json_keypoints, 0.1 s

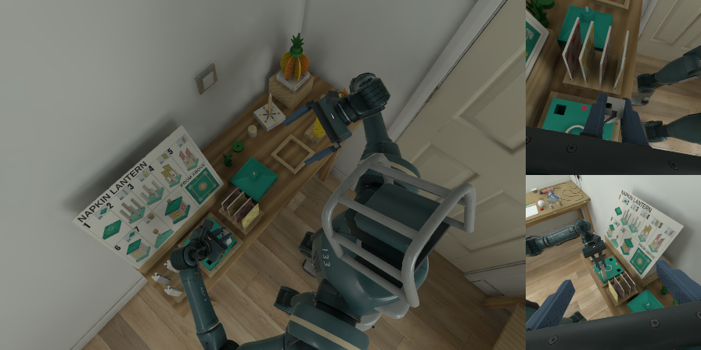R 300 -171 501, 57 62 -53, 78 -62 11, 110. L 423 69 153, -18 -65 -74, -96 26 1, 19. Base. Camera 205 239 1247, 17 -35 -92, -90 -44 1
{"right": {"points": [230.8, -245.8, 565.4, 249.0, -131.0, 494.0, 350.0, -211.5, 508.6]}, "left": {"points": [445.3, 147.3, 241.2, 404.3, 74.5, 152.8, 442.2, 64.2, 152.5]}, "base": [0.0, 0.0, 0.000]}

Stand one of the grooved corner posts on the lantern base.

{"right": {"points": [231.0, -246.0, 565.3, 249.3, -131.2, 493.8, 350.2, -211.8, 508.4]}, "left": {"points": [445.2, 147.7, 234.6, 413.1, 72.9, 145.8, 432.6, 67.5, 145.6]}, "base": [-0.1, 0.1, 0.000]}
